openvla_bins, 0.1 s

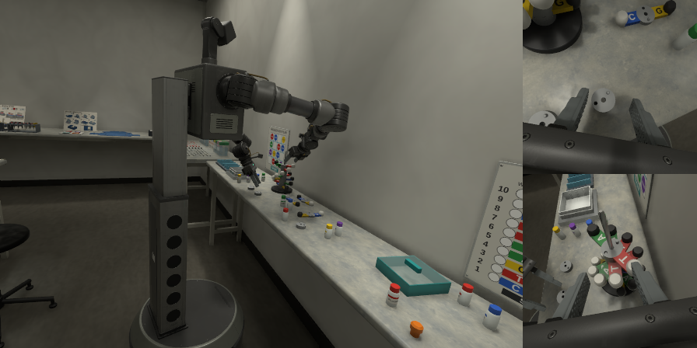R 170 -79 1489, -40 45 80, 88 -4 47, 58. L -20 53 1465, 45 88 13, -14 22 -97, 58. Base. Camera 467, 9 -97 -24

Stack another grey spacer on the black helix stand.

129 138 111 119 136 126 136 127 131 130 129 126 128 134 128 128 128
